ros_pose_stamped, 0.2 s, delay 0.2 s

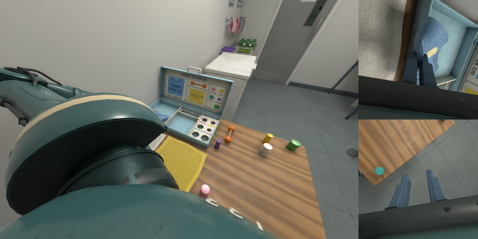R 500 -221 359, 31 34 -89, 94 0 33, 29. L 232 639 74, 40 42 -81, 75 35 55, 6. Base. Head 55 42. Camera 77 69 562, 43 61 -67, 82 -57 0
right_pose: {position: {x: 0.4996, y: -0.2208, z: 0.3594}, orientation: {x: -0.666, y: -0.707, z: -0.238, w: 0.002}}
right_gripper: {position: 0.0295}
left_pose: {position: {x: 0.2320, y: 0.6386, z: 0.0743}, orientation: {x: 0.484, y: 0.820, z: 0.299, w: 0.067}}
left_gripper: {position: 0.0062}
base: {forward: 0.0000, left: 0.0000, turn_left: 0.000}
head: {pan: 0.961, tilt: 0.732}

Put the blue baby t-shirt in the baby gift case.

left_pose: {position: {x: 0.2287, y: 0.6373, z: 0.0733}, orientation: {x: 0.484, y: 0.819, z: 0.300, w: 0.066}}
left_gripper: {position: 0.0067}
base: {forward: -0.0001, left: 0.0000, turn_left: 0.000}
head: {pan: 0.959, tilt: 0.732}
